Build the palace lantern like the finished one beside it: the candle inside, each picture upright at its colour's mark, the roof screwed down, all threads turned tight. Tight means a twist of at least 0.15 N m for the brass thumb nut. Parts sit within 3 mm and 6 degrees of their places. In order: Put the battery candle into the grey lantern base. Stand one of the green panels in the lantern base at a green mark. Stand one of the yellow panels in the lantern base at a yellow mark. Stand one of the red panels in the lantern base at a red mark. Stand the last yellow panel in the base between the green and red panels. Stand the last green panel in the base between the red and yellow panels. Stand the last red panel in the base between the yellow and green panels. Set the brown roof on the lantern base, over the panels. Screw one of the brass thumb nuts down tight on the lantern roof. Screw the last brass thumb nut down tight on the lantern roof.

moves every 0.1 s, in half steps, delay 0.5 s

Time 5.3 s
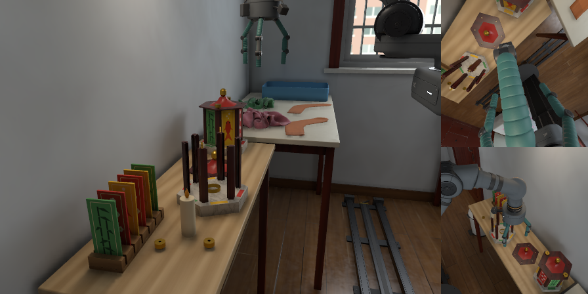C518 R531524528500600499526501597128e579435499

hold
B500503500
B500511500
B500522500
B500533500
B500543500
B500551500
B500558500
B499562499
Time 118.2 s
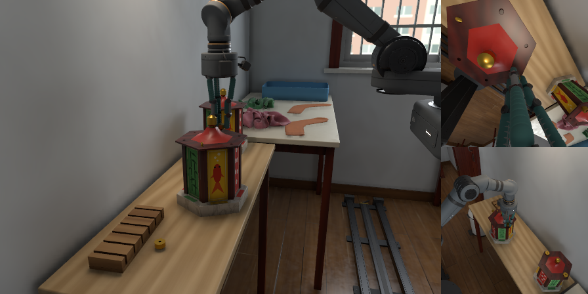C518 R497562490500600499415500553023e552469477

R502500500500608500500
R502500500500608498500
R502500500500608498500
R502500500500608500500
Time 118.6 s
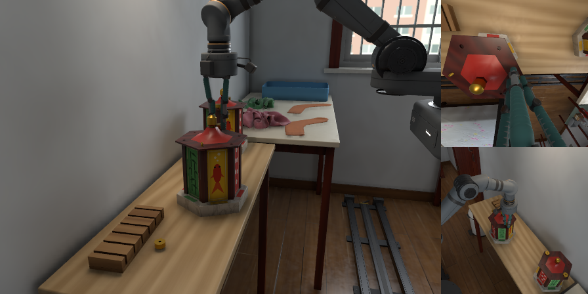C518 R497562490500600499471501596023e551469475

R502500500500606500500
R502500500500608500500
R502500500500608500500
R502500500500608500500
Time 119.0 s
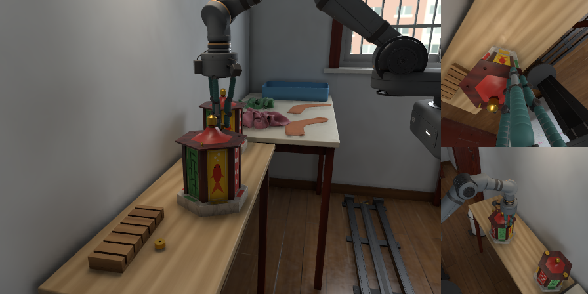C518 R497562490500600499550501587023e550469473

R500500500500608500500
R500500500500608498500
R500500500500608500500
R500500500500608500500
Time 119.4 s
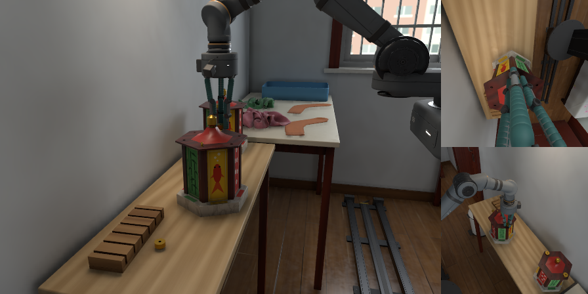C518 R497562490500600499597500524023e550469471

R500500500500606500500
R500500500500606500500
R500500502500608500500
R500500502500608500500
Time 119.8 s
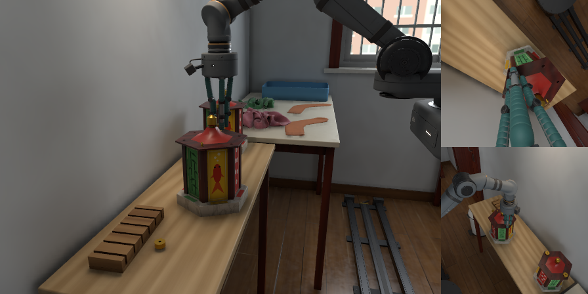C518 R497562490500600499584499446023e549470469

R502500502500594498512
R502500502500520498500
R500500502500440500500
R498500500500400500500
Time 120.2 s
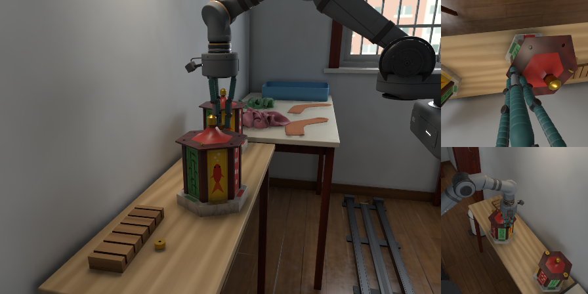C518 R497562490500600499508499400023e549471467

R500500498500394500500
R500498498500394500500
R500498498500394502500
R500500500498396502500
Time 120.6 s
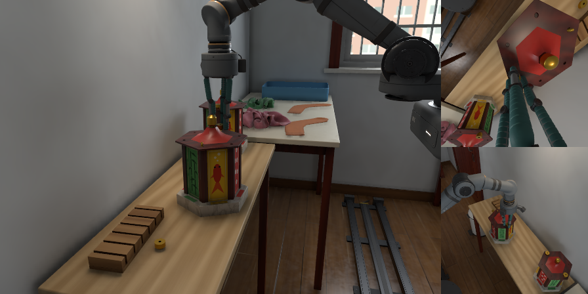C518 R498562490500600499492499400035e549472467

R500500500498394500500
R498500502500394500500
R500500500500396500500
R500500500500396500500
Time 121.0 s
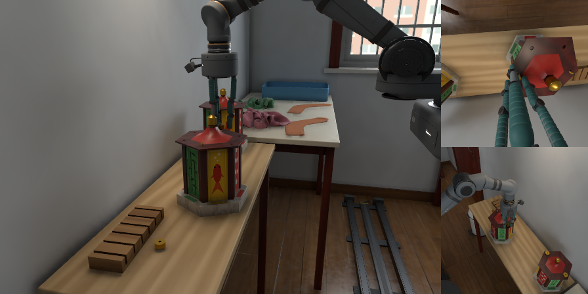C518 R497562490500600500558499418035e549470469

R500500500500396500500
R500500500500394500500
R500500500498394500500
R500500500498396500500
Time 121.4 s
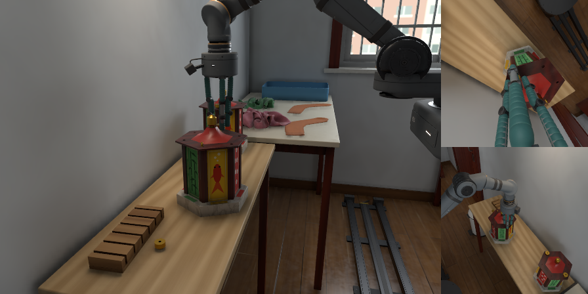C518 R497562490500600499600500494035e550469471

R500500500500394500500
R500500500500394500500
R500500500500396500500
R500500500500396500500
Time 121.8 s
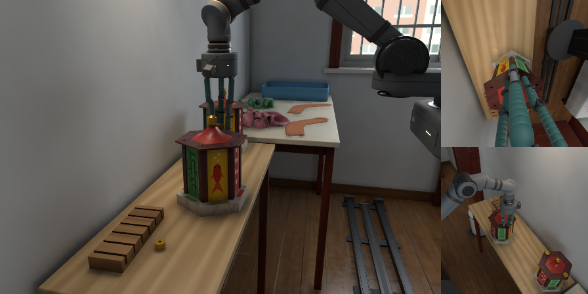C518 R497562490500600500580500560035e550469473

R500500500500396500500
R500500500500394500500
R500500500500394498500
R500500500500396498500
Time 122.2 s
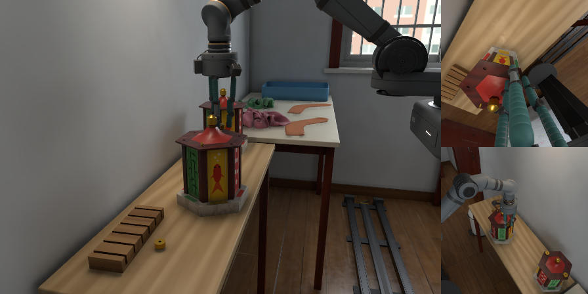C518 R497562490500600499514501599035e551469475

R500500500500396500500
R500500500498394500500
R500500500498394500500
R500500500500394500500
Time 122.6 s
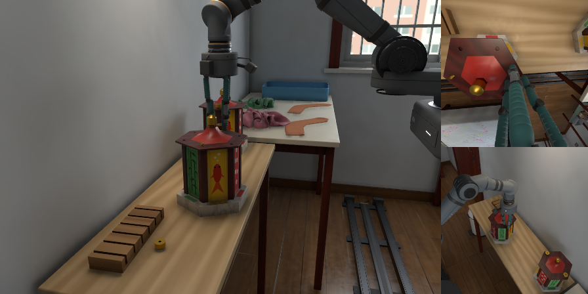C518 R497562490500600500439500579035e551469476

R500500500500400500482
R500500500500426500500
R500500500500456500500
R500500500500480500500
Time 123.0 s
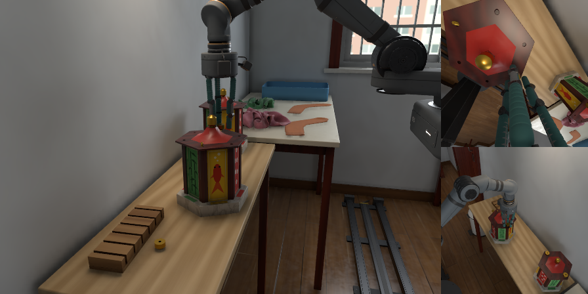C518 R498562490500600499401500512035e552470478

R500500502500494500500
hold
R500500502500500500492
hold
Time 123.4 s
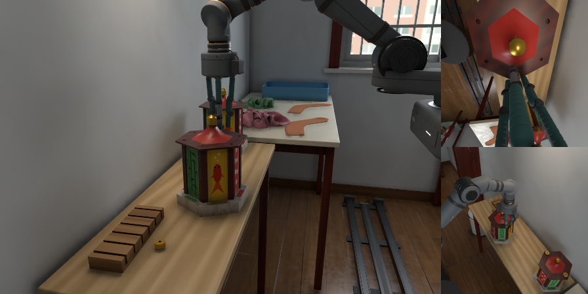C518 R497562489500600499414500448024e552470478

hold
R500500502500546500500
R500500502500592500500
R500500502500608500500
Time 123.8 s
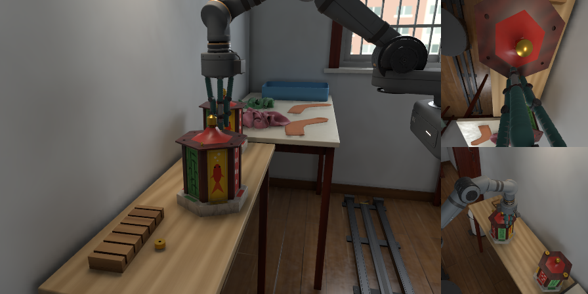C518 R497562489500600499416500446023e552470479

R500500502500606500500
R502500502500608500500
R502500502500608500500
R502500502500608500500
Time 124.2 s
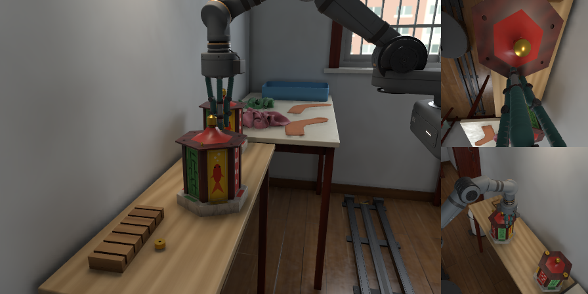C518 R497562489500600499406500467023e552470478

R502500502500608500500
R502500502500608500500
R502500500500608498500
R502500500500608498500
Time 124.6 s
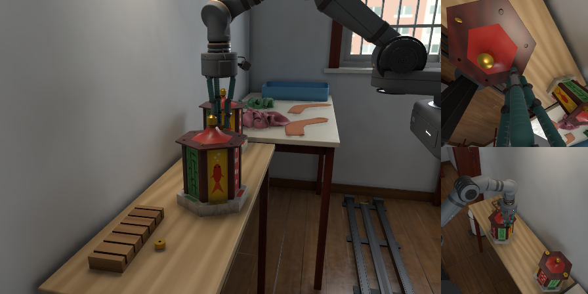C518 R497562490500600499416500554023e552469477

R502500500500608500500
R502500500500608500500
R502500500500608500500
R502500500500608500500
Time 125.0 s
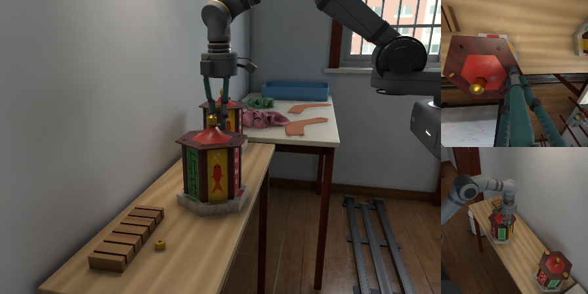C518 R497562490500600499471501596023e551469475

R502500500500608498500
R502500500500608498500
R502500500500608500500e495504482
R502500500500608500500
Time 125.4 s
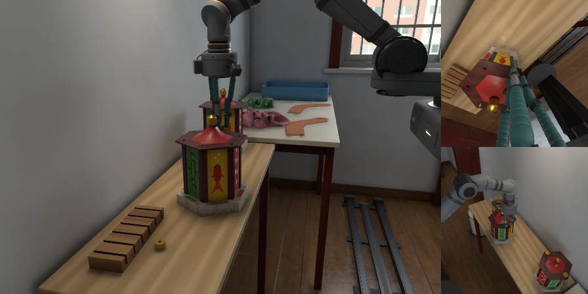C518 R497562490500600499550501587023e551469474

R502500500500606500500
R502500500500606498500
R500500500500608498500
R500500500502608500500
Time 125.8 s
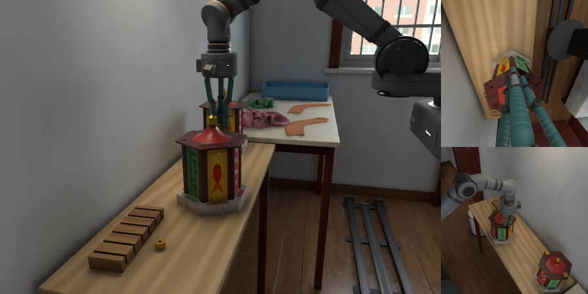C518 R497562490500600499597500523023e550469471

R500500500502608500500
R500500500500608498500
R500500500500606498500
R500500502500606500500
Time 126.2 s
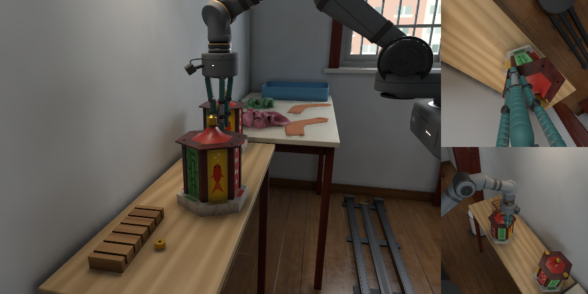C518 R497562490500600499584499445023e549471469

R500500502502594500512
R500500502502518500500
R500500502500438500500
R500500500500402500500
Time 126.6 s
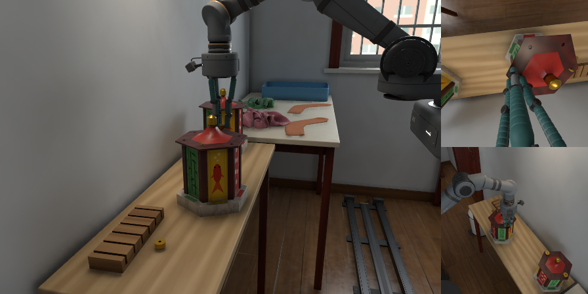C518 R497562490500600499518499402023e549472467

R500500498500394500500
R500500498500394500500
R500498500500394500500
R500500500498394500500
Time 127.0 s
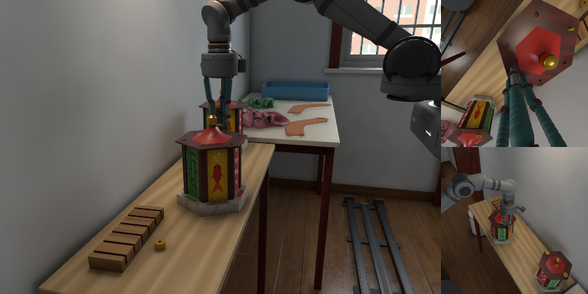C518 R497562490500600500482500402032e549472467

R500500500498394500500
R500500500500396500500
R500500500500396500500
R500500500500396500500
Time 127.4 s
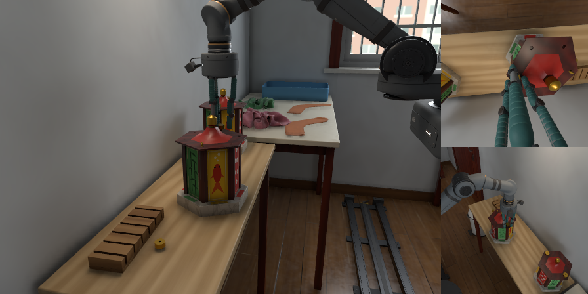C518 R497562490500600500558500418035e549471468

R500500500500394500500
R500500500500394500500
R500500500498396500500
R500500500498396500500
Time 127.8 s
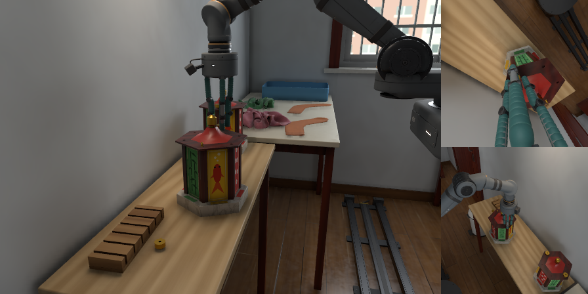C518 R497562490500600500599500484035e550469470

R500500500500394500500
R500500500500394500500
R500500500500396500500
R500500500500396500500
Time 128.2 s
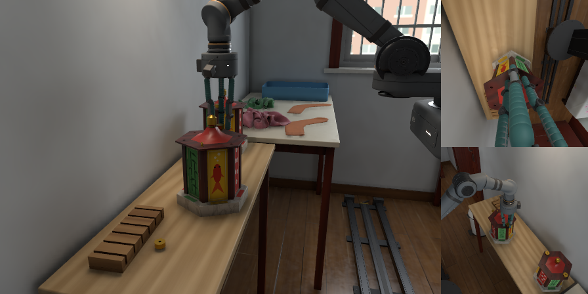C518 R497562490500600499575500567035e550469472

R500500500500394500500
R500500500500394500500
R500500500500396498500
R500500500500394498500
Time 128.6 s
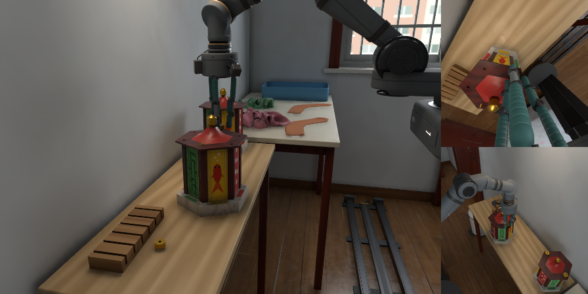C518 R497562490500600499514501599035e551468474

R500500500500394500500
R500500500500396500500
R500498500500396500500
R498500500498394500500
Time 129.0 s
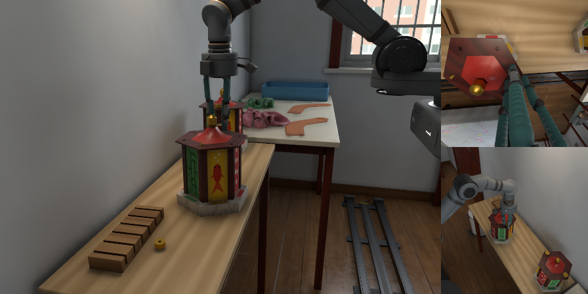C518 R497562490500600499439500580035e551469476

R500500500498400500482
R500500500500426500500
R500500500500456500500
R500500500500480500500
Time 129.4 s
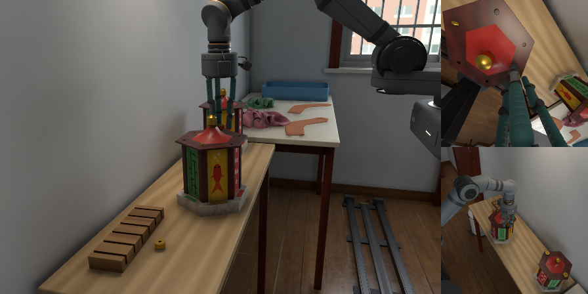C518 R498562490500600500400500503035e552469477

hold
hold
R500500502500500500492
hold
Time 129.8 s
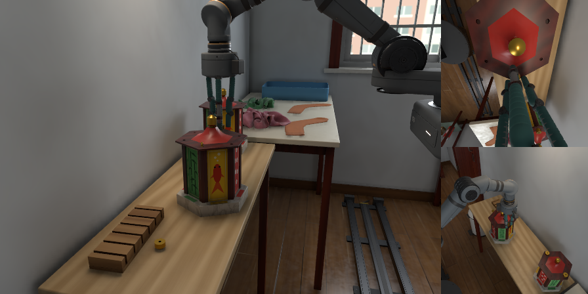C518 R497562490500600499413500451027e552470478

hold
R500500502500546500500
R500500502500590500504
R500500502500608500500
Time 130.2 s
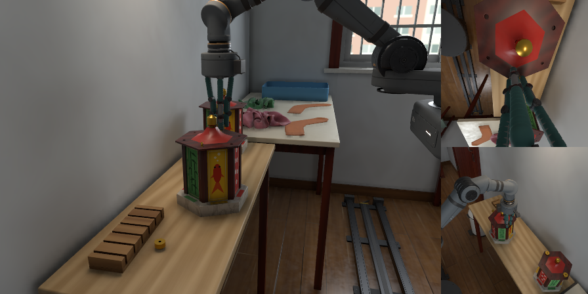C518 R497562489500600499416500446023e552470478

R500500502500608500500
R500500502500608500500
R500500502500608500500
R502500502500608500500
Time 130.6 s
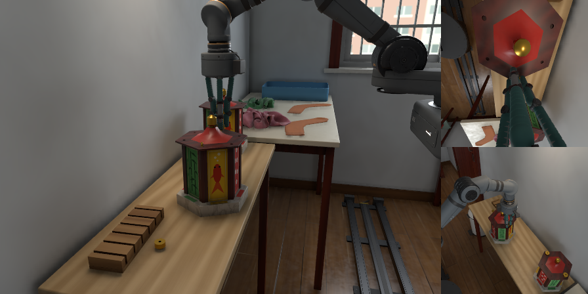C518 R497562489500600499403500476023e552470478

R502500502500608500500
R502500502500608498500
R502500502500608498500
R502500502500606500500
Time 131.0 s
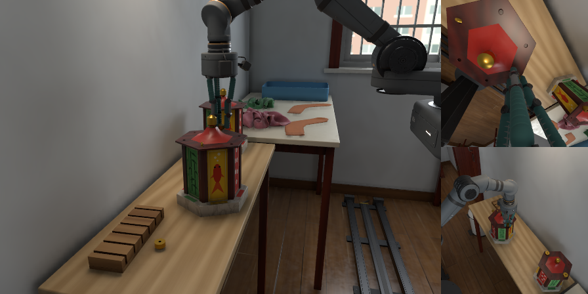C518 R497562489500600499411500546023e551469476

R502500500500606500500
R502500500500608498500
R502500500500608498500
R502500500500608500500
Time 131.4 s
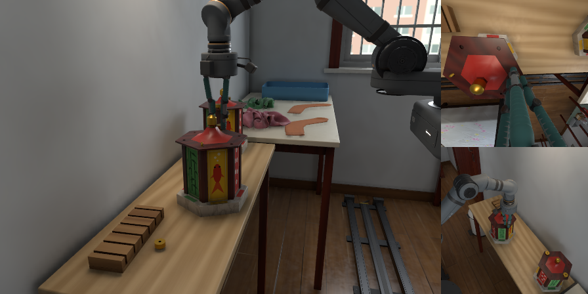C518 R497562490500600499472501596023e551469475

R502500500500608500500
R502500500500608500500
R502500500500608500500
R502500500500608498500
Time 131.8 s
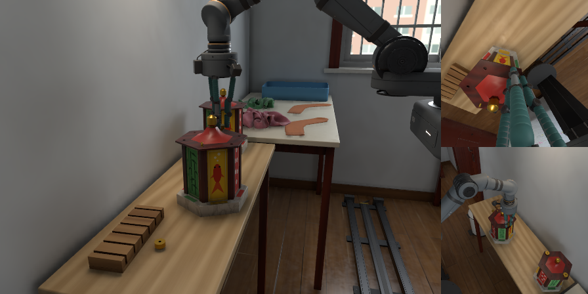C518 R497562490500600499558501581023e550469473

R502500500500608498500
R502500500500608500500
R502500500500608500500
R502500500500608498500
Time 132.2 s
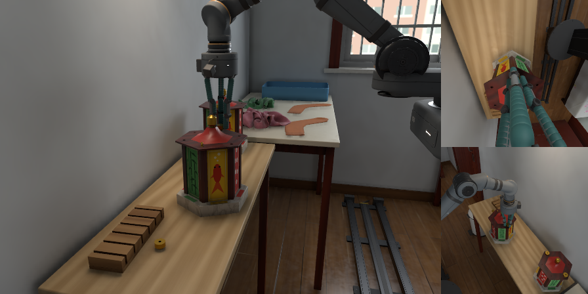C518 R497562490500600499597501523023e550469471

R500500500500608498500
R500500500502608498500
R500500500502608500500
R500500500502608500500
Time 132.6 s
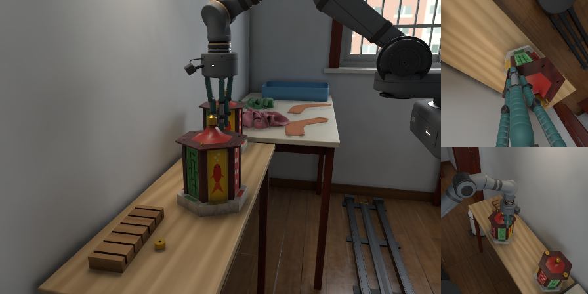C518 R497562490500600499584500446023e550470469

R500500500500594500512
R500500502500518500500
R500500502500438500500
R500500500500400500500
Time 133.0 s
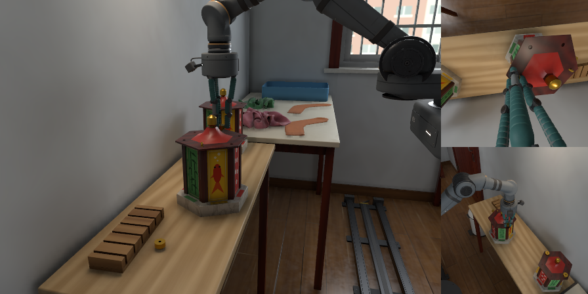C518 R497562490500600499518499402023e549472467

R500500498500394500500
R500498498500396500500
R500498500500394500500
R500500500500394500500
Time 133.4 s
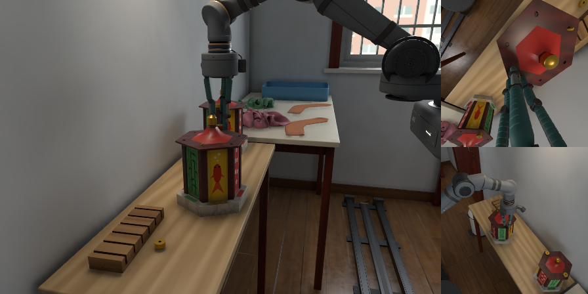C518 R497562490500600499482499402032e549472467

R500502500500394500500
R500500500498394500500
R500498500498394500500
R500500500500394500500
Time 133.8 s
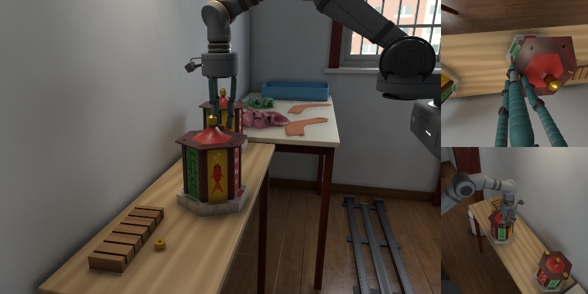C518 R497562490500600499558499418035e549470469

R500500500500394500500
R500500500500394500500
R500500502498396500500
R500500500498396500500
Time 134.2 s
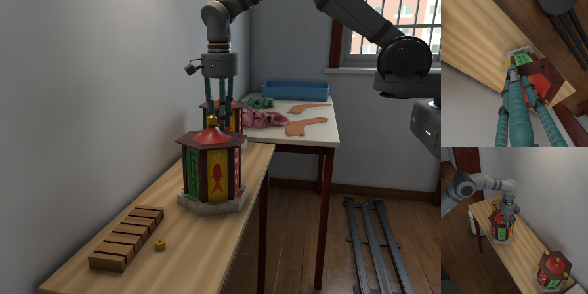C518 R497562490500600499599500484035e550469471

R500500500500396500500
R500500500500394500500
R500500500500394500500
R500500500500394500500
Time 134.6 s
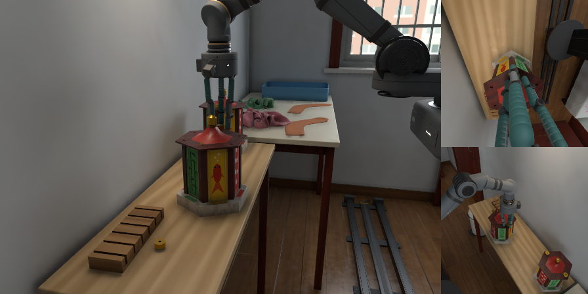C518 R497562490500600500580500560035e550469473

R500500500500396500500
R500500500500396500500
R500500500500396498500
R500500500500394498500
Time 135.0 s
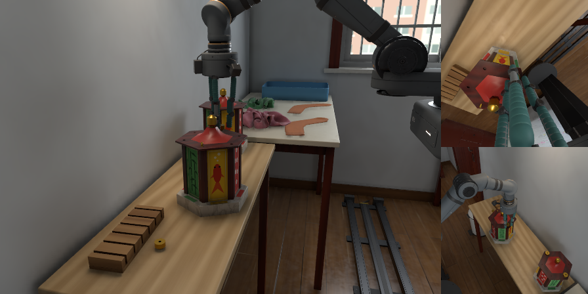C518 R497562490500600500504500600035e551469474

R500500500498394500500
R500500500498394500500
R500500500500394500500
R498500500500394500500
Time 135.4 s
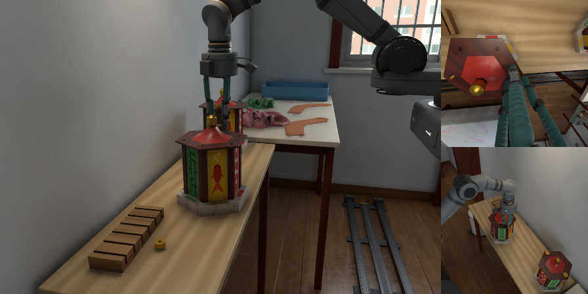C518 R497562490500600500440500580035e551469476

R498500500500400500482
R500500500500426500500
R502500500500456500500
R500500500500480500500
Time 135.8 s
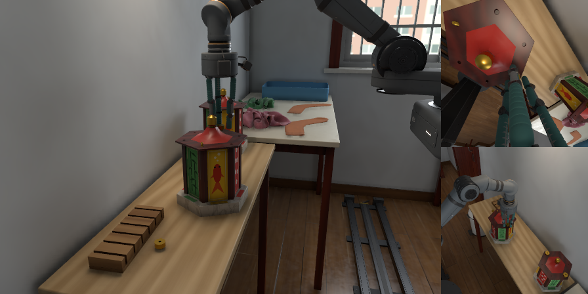C518 R498562490500600499401500512035e552470478

hold
hold
R500500502500500500492
hold
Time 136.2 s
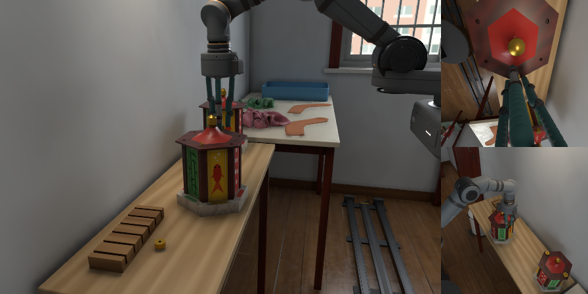C518 R497562489500600499414500449024e552470478

hold
R500500502500546500500
R500500502500590500504
R500500502500608500500
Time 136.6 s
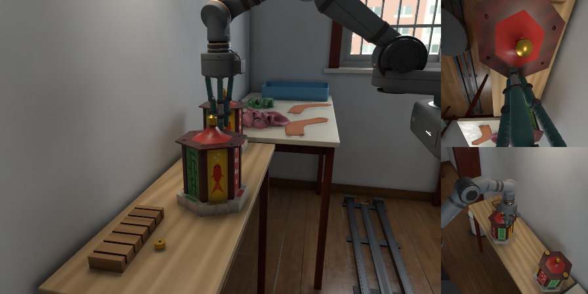C518 R497562489501600499416500446023e552470478

R500500502500608500500
R500500502500608500500
R500500502500606500500
R500500502500608500500
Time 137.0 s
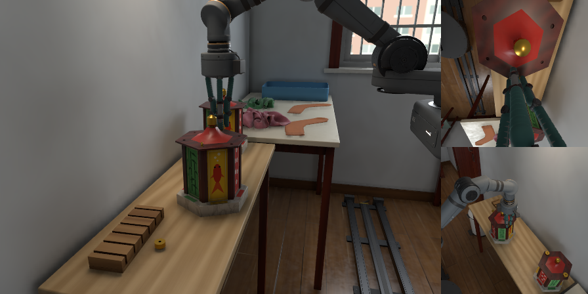C518 R497562489500600499406500467023e552470478

R502500502500608500500
R502500502500608500500
R502500502500608500500
R502500502500608498500
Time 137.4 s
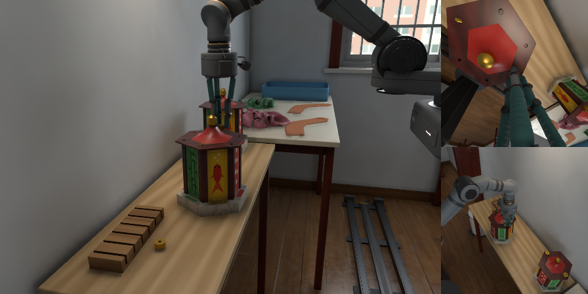C518 R497562489500600499411501545023e551469477

R502500500500608498500
R502500500500608500500
R502500500500608500500
R502500500500608498500
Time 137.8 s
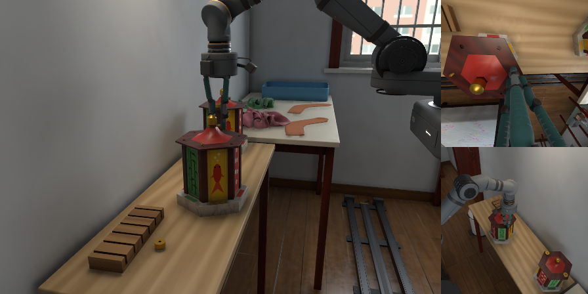C518 R497562490500600499472501596023e551469475

R502500500500608498500
R502500500500606498500
R502500500500606500500
R502500500500608500500
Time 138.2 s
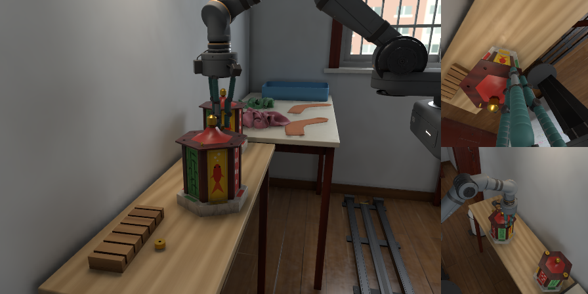C518 R497562490500600499550501587023e551469473

R502500500500608498500
R502500500500608498500
R502500500500608500500
R502500500502608500500
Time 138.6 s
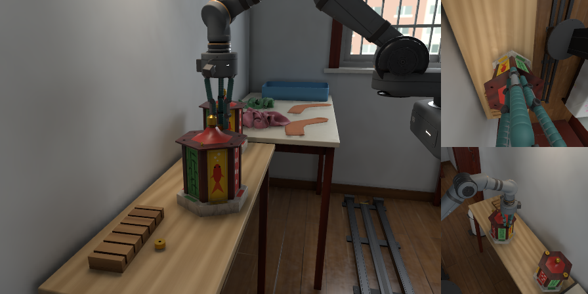C518 R497562490500600499597500524023e550469472

R502500500502604498500
R500500500500490500500
hold
hold
